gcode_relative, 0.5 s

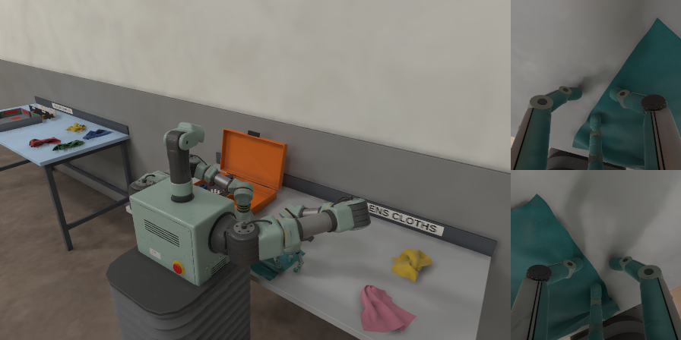R 401 -171 15, 0 -2 -100, -93 -37 1, 45, tips 0 -31 146, 27 15 146, -26 15 146. L 442 97 15, 1 2 -100, 79 -62 -1, 47, tips 0 32 146, 27 -16 147, -27 -16 146. Base. Camera -569 -685 966, 74 52 -43, 58 -81 1

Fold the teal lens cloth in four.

T1 G91 G1 X0.7 Y2.4 Z-1.0 A0.0 B0.0 C0.0 S0.0
T1 M100 (thumb) 0.0 19.1 -6.8
T1 M100 (index) -21.1 -11.8 -9.7
T1 M100 (middle) 20.6 -11.7 -10.1
T2 G91 G1 X0.5 Y-2.5 Z-1.1 A0.0 B0.0 C0.0 S0.0
T2 M100 (thumb) 0.0 -21.7 -6.4
T2 M100 (index) -24.5 14.5 -9.1
T2 M100 (middle) 24.0 13.6 -8.6
